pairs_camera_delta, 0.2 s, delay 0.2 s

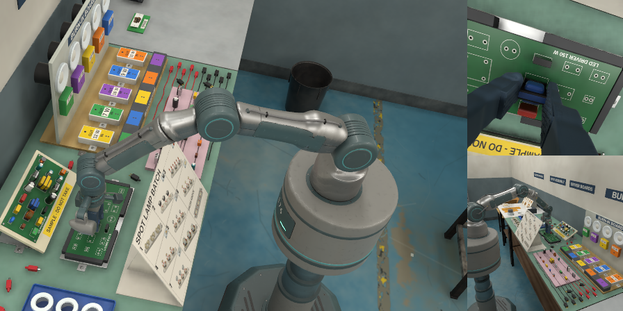R -415 210 1750, -14 67 73, -15 71 -69, 29. Base. Camera 1523, 15 -67 -73

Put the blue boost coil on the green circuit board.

position x=-1 y=+9 z=+8 rotation rx=+0.1 ry=-0.3 rz=+0.3 grip=-5
